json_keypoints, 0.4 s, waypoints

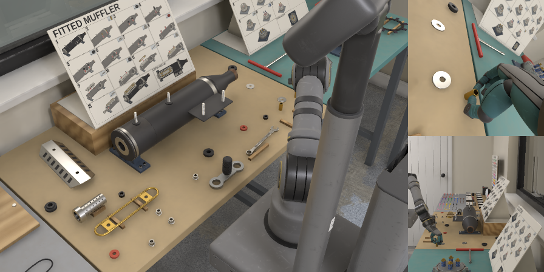R 392 -515 832, 0 0 -100, 76 -65 0, 4, tips 14 26 91, 16 48 92, 5 37 62. Base. Camera -286 710 1828, 51 -56 -66, -74 -67 0
{"arm": {"points": [391.0, -514.7, 951.6, 382.4, -506.8, 831.6, 400.6, -522.5, 831.6], "thumb": [14.4, 25.5, 90.5], "index": [15.6, 47.8, 92.1], "middle": [5.4, 36.6, 62.5]}, "base": [0.0, 0.0, 0.000]}

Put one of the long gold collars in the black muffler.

{"arm": {"points": [391.0, -514.7, 951.4, 383.9, -508.1, 831.4, 399.2, -521.2, 831.5], "thumb": [15.5, 31.3, 88.3], "index": [16.6, 42.3, 89.3], "middle": [5.4, 36.7, 57.8]}}
